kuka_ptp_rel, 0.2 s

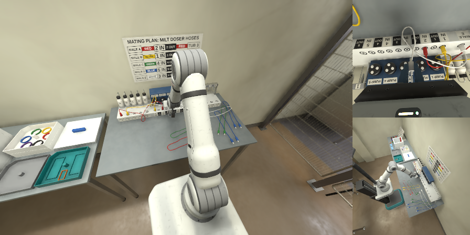R joints 3 36 114 -1 -18 1, 704 -33 132, 73 -3 -68, 5 100 1, 14. Torso joints 566. Base. Head -17 47. Camera -1 126 747, 65 -20 -73, -29 -96 0

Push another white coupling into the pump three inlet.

PTP_REL {A1 0.74, A2 3.64, A3 -3.88, A4 -0.09, A5 -0.04, A6 -0.14}
GRIP(0.0)
